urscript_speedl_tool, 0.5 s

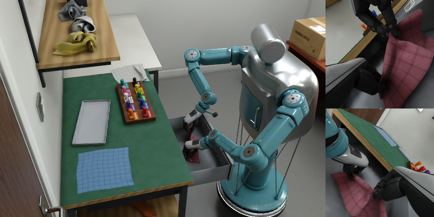R 164 1138 1274, 0 100 0, -95 0 -32, 0, tips 15 39 126, 20 53 126, 3 48 126. L 153 1221 1165, -17 98 3, 97 17 -19, 0, tips 15 -37 125, 21 -50 126, 4 -49 127. Base. Camera 1901, 1 61 79, 100 -1 0

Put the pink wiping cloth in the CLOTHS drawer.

speedl(in_tool([0.000, 0.000, -0.002, 0.00, 0.00, 0.00]), a=5) # right
rq_move(254) # right
set_thumb([0.000, 0.000, 0.000]) # right
set_index([0.000, 0.000, 0.000]) # right
set_middle([0.000, 0.000, 0.000]) # right
speedl(in_tool([-0.003, 0.008, -0.028, -0.05, 0.00, -0.05]), a=5) # left
rq_move(255) # left
set_thumb([0.000, 0.000, 0.000]) # left
set_index([0.000, 0.000, 0.000]) # left
set_middle([0.000, 0.000, 0.000]) # left
set_base([0.000, 0.000, 0.000])
